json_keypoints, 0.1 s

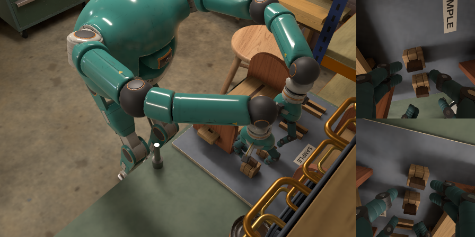R 650 -79 961, -1 20 -98, -95 -29 -5, 52, tips 0 -38 146, 12 31 147, -12 30 147. L 645 22 959, 0 -20 -98, 97 -24 5, 43, tips 0 31 145, 12 -29 147, -12 -29 147. Base. Camera 881 -626 1767, -45 46 -76, 70 71 2
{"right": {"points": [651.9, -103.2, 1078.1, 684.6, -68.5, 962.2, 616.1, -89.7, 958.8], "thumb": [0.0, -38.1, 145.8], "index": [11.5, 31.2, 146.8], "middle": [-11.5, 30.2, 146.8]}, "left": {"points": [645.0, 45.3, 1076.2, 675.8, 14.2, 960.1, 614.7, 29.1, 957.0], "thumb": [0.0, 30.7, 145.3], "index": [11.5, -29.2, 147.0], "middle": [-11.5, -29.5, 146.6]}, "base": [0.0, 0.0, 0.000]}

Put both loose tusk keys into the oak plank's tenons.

{"right": {"points": [651.6, -103.9, 1076.0, 679.3, -70.8, 959.9, 621.0, -89.1, 956.9], "thumb": [0.0, -33.5, 145.3], "index": [11.5, 27.3, 146.3], "middle": [-11.5, 26.5, 146.2]}, "left": {"points": [645.8, 44.4, 1073.1, 676.8, 13.2, 957.0, 615.1, 27.3, 954.1], "thumb": [0.0, 31.1, 145.2], "index": [11.5, -29.3, 146.9], "middle": [-11.5, -29.6, 146.5]}, "base": [0.1, -0.2, 0.000]}
